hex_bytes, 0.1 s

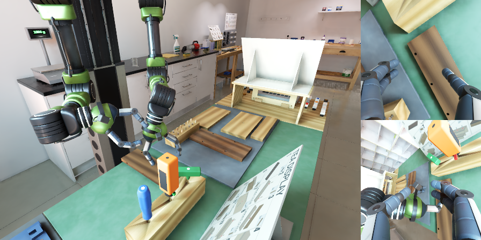R -127 303 499, 85 52 11, -36 72 -60, 41, tips 0 -30 145, 12 28 147, -12 28 147. L -64 459 581, 30 95 -13, -93 25 -28, 88, tips 0 53 146, 12 -52 147, -12 -54 147. Base. Camera 534, -1 46 89, 100 1 0

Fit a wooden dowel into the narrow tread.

800800800800800800ACC8008008008008008008008008008057DC7E88178668D65F38007B68008008368008008257FF800800800
